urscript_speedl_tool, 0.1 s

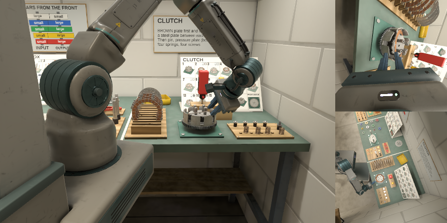R 168 260 832, -29 71 64, -29 -71 65, 18. Base. Camera 1155, 0 31 95, 100 -1 0

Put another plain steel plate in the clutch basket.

speedl(in_tool([-0.002, -0.002, -0.002, 0.00, 0.00, 0.00]), a=5)
rq_move(213)
set_base([0.000, 0.000, 0.00])
